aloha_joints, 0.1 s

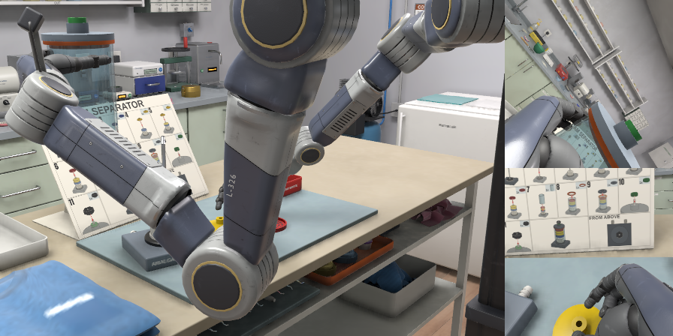R joints 41 73 -137 56 61 13 89, 620 -215 57, 13 63 -76, 98 -21 0, 18, tips 15 23 124, 15 70 126, 6 44 74, -10 40 66, -21 39 60. L joints 16 18 6 103 73 -58 38, 559 173 426, 34 -93 12, -94 -34 0, 94, tips 15 7 125, 20 -101 125, 4 -102 126, -13 -102 122, -28 -103 103. Torso joints 736. Base. Camera -280 663 515, 65 -70 -28, -73 -68 0
[0.282, 0.321, 0.105, 1.801, 1.281, -1.015, 0.658, 0.98, 0.015, 0.007, 0.125, 0.020, -0.101, 0.125, 0.004, -0.102, 0.126, -0.013, -0.102, 0.122, -0.028, -0.103, 0.103, 0.708, 1.277, -2.388, 0.982, 1.061, 0.229, 1.551, 0.19, 0.015, 0.023, 0.124, 0.015, 0.070, 0.126, 0.006, 0.044, 0.074, -0.010, 0.040, 0.066, -0.021, 0.039, 0.060, 0.736, 0.000, 0.000, 0.000]

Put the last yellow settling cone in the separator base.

[0.282, 0.322, 0.105, 1.803, 1.281, -1.014, 0.662, 0.83, 0.016, -0.031, 0.126, 0.021, -0.084, 0.129, 0.004, -0.090, 0.127, -0.012, -0.096, 0.123, -0.028, -0.104, 0.103, 0.694, 1.216, -2.343, 0.930, 0.988, 0.216, 1.575, 0.13, 0.015, 0.027, 0.124, 0.015, 0.064, 0.126, 0.006, 0.044, 0.074, -0.010, 0.040, 0.065, -0.021, 0.039, 0.060, 0.735, 0.000, 0.000, 0.000]
